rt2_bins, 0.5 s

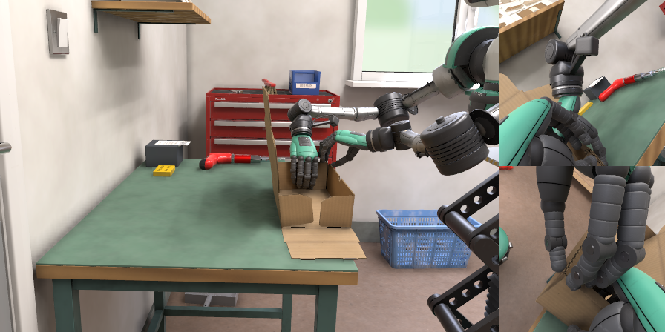R 523 -130 804, 1 0 -100, -13 99 -1, 18, tips 15 29 123, 21 62 125, 3 61 124, -13 60 122, -27 60 110. L 464 -136 870, 52 -28 -81, -71 39 -59, 14, tips 17 -32 124, 21 -60 125, 4 -63 125, -12 -58 122, -28 -59 109. Base. Camera 624 1189 1152, 5 -97 -22, -100 -6 2

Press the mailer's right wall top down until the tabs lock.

0 131 128 128 128 128 128 217 128 129 128 128 127 127 128 127 127 128 128 128 128 128 128 127 128 124 128 128 128 216 127 129 128 128 127 129 128 128 128 128 128 128 128 128 128 128 128 128
